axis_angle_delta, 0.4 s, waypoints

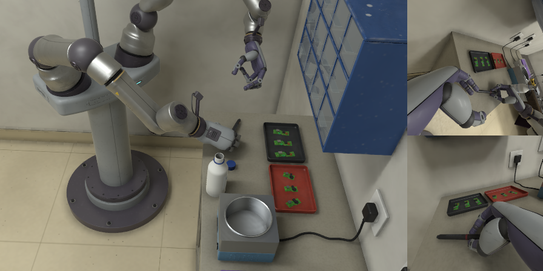R 667 80 16, -21 64 -74, 96 29 -2, 0, tips 15 36 136, 23 59 135, 6 37 99, -11 31 88. L 552 239 111, 13 -96 -26, -76 -27 59, 50, tips 16 -18 137, 25 -84 138, 5 -85 138, -11 -30 88. Camera 1283 -655 952, -51 50 -70, 67 74 5

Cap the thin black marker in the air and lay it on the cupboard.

right position: 0.0 0.0 0.0; rotation: -0.75 -0.60 0.27 0.3; thumb: 0.0 0.4 0.0; index: 0.0 -0.5 -0.1; middle: 0.0 0.0 0.0; ring: 0.0 0.0 0.0
left position: 0.0 0.0 0.0; thumb: 0.0 0.0 0.0; index: 0.0 0.0 0.0; middle: 0.0 0.0 0.0; ring: 0.0 0.0 -0.1
